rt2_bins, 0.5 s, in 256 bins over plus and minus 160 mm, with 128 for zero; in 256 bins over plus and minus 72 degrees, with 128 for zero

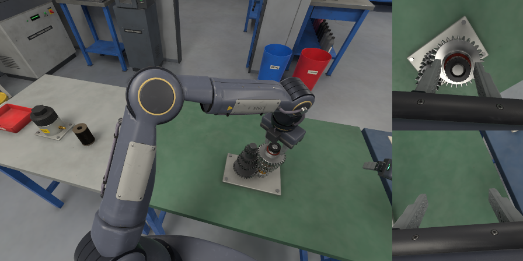R 441 -434 217, 60 -16 -79, -25 -97 0, 90. L 475 -133 204, 15 -12 -98, -63 -78 0, 48. Base. Camera 48 19 701, 64 17 -75, 26 -97 0

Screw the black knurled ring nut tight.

0 128 128 128 128 128 128 45 127 128 127 139 142 178 143 128 128 128
